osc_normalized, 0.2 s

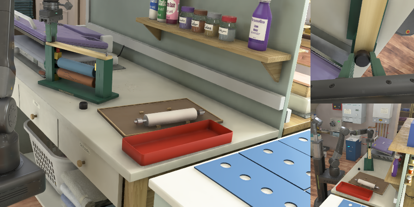R 472 322 200, 0 0 -100, -89 -45 0, 31. Camera -444 -1162 570, 69 64 -35, 70 -71 7

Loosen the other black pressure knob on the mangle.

[0.001, 0.002, 0.000, 0.000, -0.001, 0.656, 0.99]
